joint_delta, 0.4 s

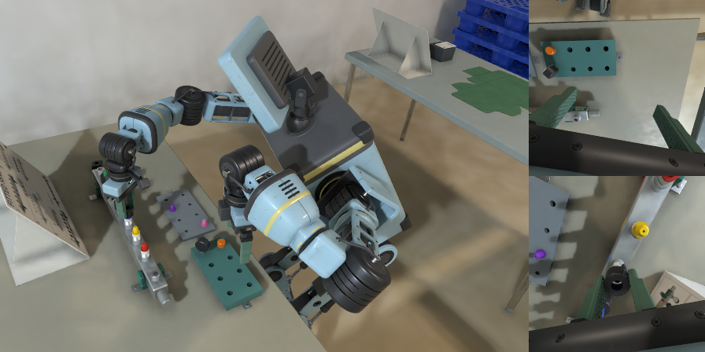R joints 134 2 -97 54 -76 92 -92, 620 -14 127, -1 1 -100, 61 79 0, 33. L joints 158 63 -92 121 120 -107 62, 382 290 257, 0 1 -100, 0 100 1, 110. Torso joints 325. Base. Camera 593 988 994, -28 -75 -60, -95 29 8

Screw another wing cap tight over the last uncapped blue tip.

R478506492515487477507493 L500500500500500500501500 B500500500
